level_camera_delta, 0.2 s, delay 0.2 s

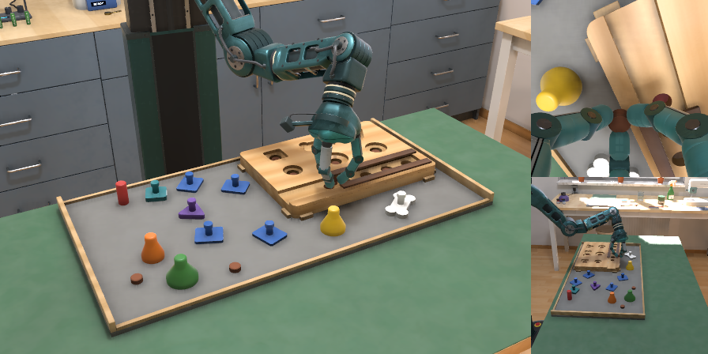R 123 615 1054, 0 100 -1, 43 0 90, 15, tips 0 -16 152, 14 8 152, -14 8 152. Base. Camera 699, -1 50 86, 100 2 0

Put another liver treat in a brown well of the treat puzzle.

R564506572501500500485t500509496i487493493m513493493 B500500500
